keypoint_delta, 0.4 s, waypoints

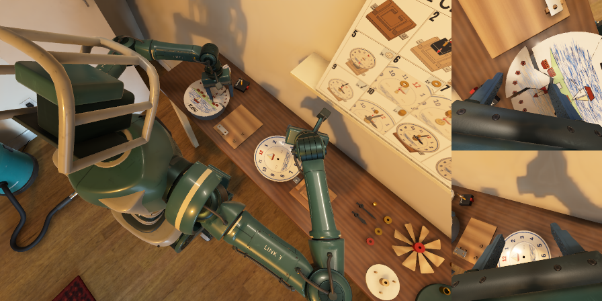R 211 701 337, 19 77 61, 96 0 -29, 83. L -74 849 595, 12 98 -13, -99 12 -3, 82. Base. Camera 906, -6 93 37, 100 6 0

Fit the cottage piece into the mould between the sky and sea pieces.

R500500500496500501505500499 L496500496495500507494501480 B500500500
